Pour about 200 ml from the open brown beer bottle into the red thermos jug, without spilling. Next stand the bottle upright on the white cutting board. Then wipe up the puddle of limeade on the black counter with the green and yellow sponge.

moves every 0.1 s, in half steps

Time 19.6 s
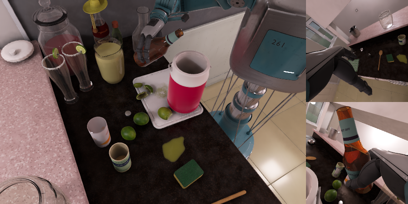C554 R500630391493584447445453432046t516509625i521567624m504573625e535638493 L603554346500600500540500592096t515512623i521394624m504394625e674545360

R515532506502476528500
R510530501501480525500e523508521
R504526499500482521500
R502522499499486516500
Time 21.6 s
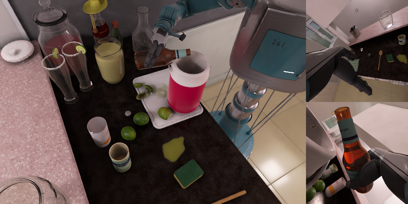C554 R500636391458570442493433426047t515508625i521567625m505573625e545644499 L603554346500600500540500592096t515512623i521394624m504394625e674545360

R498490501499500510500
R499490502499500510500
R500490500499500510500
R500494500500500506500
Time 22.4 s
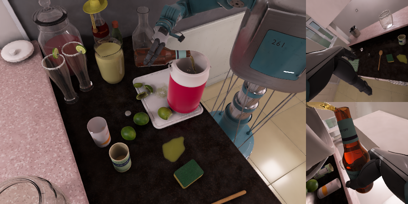C554 R500634391451565441500433426047t515508625i521567625m505573625e546644499 L603554346500600500540500592096t515512623i521394624m504394625e674545360

R500494500499500504500
hold
R500496500501500504500
R502496501
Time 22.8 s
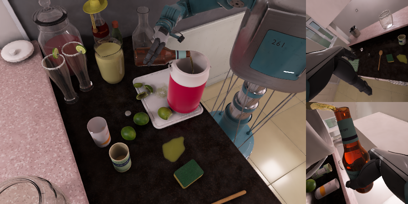C554 R499633390449563441502432426047t515508625i521567625m505573625e546645499 L603554346500600500540500592096t515512623i521394624m504394625e674545360

R502494501499500504500t502520499i499486496m500493498
R502494501499500504500
hold
R500496500501500502500
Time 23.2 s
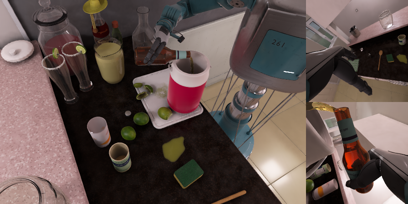C554 R499632390448561441504432427046t515509625i520567625m505573625e546645499 L603554346500600500540500592096t515512623i521394624m504394625e674545360

R500496500501500504500
hold
R502496501499500504500
R502494501499500504500
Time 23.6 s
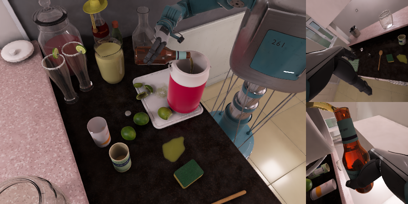C554 R499632390446559440506432427046t515509625i520567625m505573625e546645499 L603554346500600500540500592096t515512623i521394624m504394625e674545360

R502494501501500504500
hold
R499496502499500504500
R499494502499500504500
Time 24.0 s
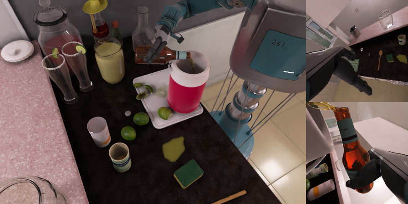C554 R499631391444557440508432427046t515509625i520567625m505573625e547645500 L603554346500600500540500592096t515512623i521394624m504394625e674545360

hold
R502494501501500502500
R502494499501500504500
R502494501501500504500
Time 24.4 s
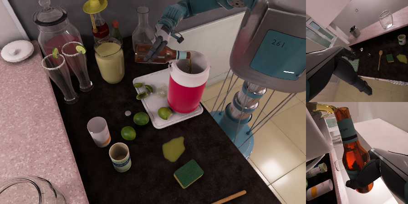C554 R499630390442556440510432427046t515509625i520567625m505573625e547645500 L603554346500600500540500592096t515512623i521394624m504394625e674545360

R502494501499500504500
R500494500499500504500
R500494500
R500494500501500502500
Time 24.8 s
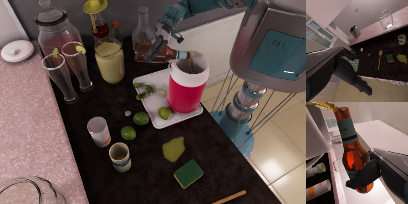C554 R499629390441554440512432428046t515509625i520567625m505573625e547645500 L603554346500600500540500592096t515512623i521394624m504394625e674545360

R502496501499500502500
R502498501499500502500
hold
hold
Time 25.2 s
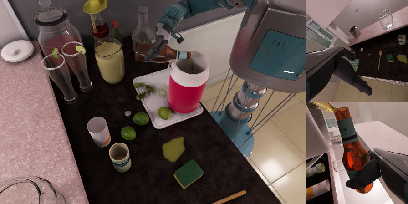C554 R499629390440553440513432428046t515509625i520568625m505573625e547645500 L603554346500600500540500592096t515512623i521394624m504394625e674545360

hold
hold
R500502500501500496500
R500508500500500492500
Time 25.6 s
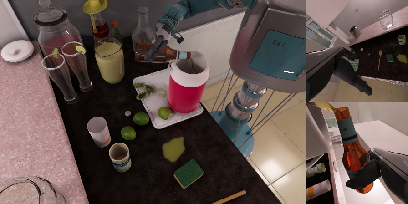C554 R499629390441554440512432428046t515509625i520568625m505573625e547645500 L603554346500600500540500592096t515512623i521394624m504394625e674545360

R500514500503500484500
R499520502503500476500
R500522500503500468500
R504524501505500464500
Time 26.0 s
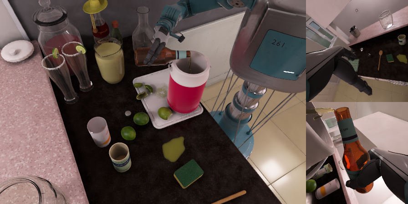C554 R500634390452565441499432426046t515509625i520568625m505573625e546645499 L603554346500600500540500592096t515512623i521394624m504394625e674545360

R504522501505500462500
R504518501505500462500
R504512501505500464500
R502506501503500468500
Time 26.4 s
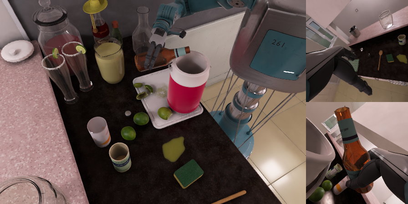C554 R501638391469576443483437424046t516509625i520568625m505573625e543643499 L603554346500600500540500592096t515512623i521394624m504394625e674545360

R502502501502500471500
R502500501503500476500
R502498515503506476500
R502494536503516476500t500518499i500486496
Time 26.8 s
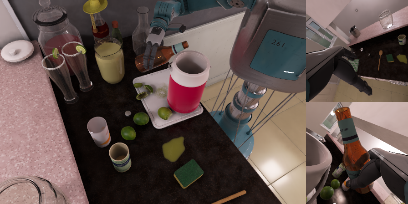C554 R502638393485582445468443424046t515509625i520568625m505573625e541641498 L603554346500600500540500592096t515512623i521394624m504394625e674545360

R504494551502522471500
R506496558501522469500
R508502559500520466500
R510506557498520466500
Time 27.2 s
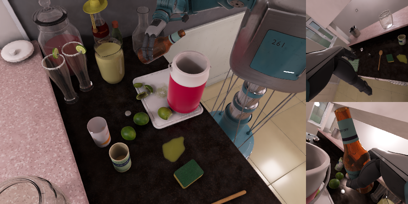C554 R504638405495585447445453431046t515509625i521567625m505573625e548644502 L603554346500600500540500592096t515512623i521394624m504394625e674545360

R513514556496520465500
R515522555496516463500
R517528549496514465500
R517528543497510470500
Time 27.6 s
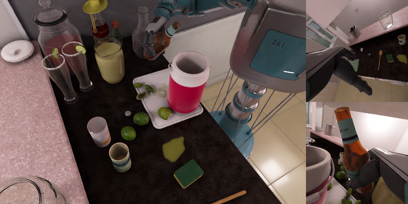C554 R507642414508582444429466439046t514509625i521567625m505573625e558647506 L603554346500600500540500592096t515512623i521394624m504394625e674545360

R517528534497508476500
R513524527497506480500
R508516515498502487500
R505506506
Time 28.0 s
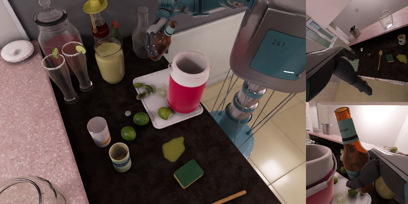C554 R510647420518579441422475443046t514509625i521567625m505573625e565649508 L603554346500600500540500592096t515512623i521394624m504394625e674545360

Rt502518500m499493498
hold
hold
hold
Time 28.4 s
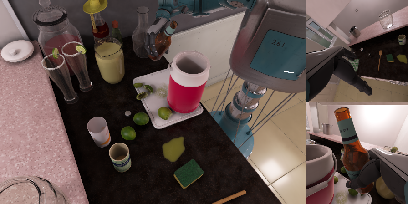C554 R510647420518579441422475443047t514508625i520567625m504573625e566649508 L603554346500600500540500592096t515512623i521394624m504394625e674545360

hold
hold
hold
hold
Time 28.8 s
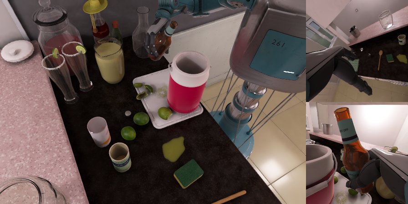C554 R510647420518579441422475443047t514508625i520567625m504573625e566649508 L603554346500600500540500592096t515512623i521394624m504394625e674545360

hold
hold
hold
hold
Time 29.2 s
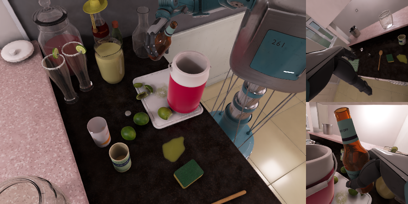C554 R510647420518579441422475443047t514508625i520567625m504573625e566649508 L603554346500600500540500592096t515512623i521394624m504394625e674545360

hold
hold
hold
hold
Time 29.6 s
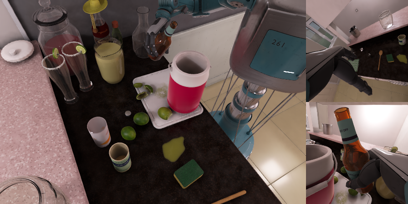C554 R510647420518579441422475443047t514508625i520567625m504573625e566649508 L603554346500600500540500592096t515512623i521394624m504394625e674545360

hold
hold
Rt503519500i500487497
hold
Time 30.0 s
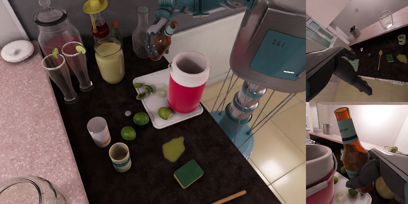C554 R510647420518579441422475443047t515508625i521568625m504573625e566649508 L603554346500600500540500592096t515512623i521394624m504394625e674545360

hold
hold
hold
hold
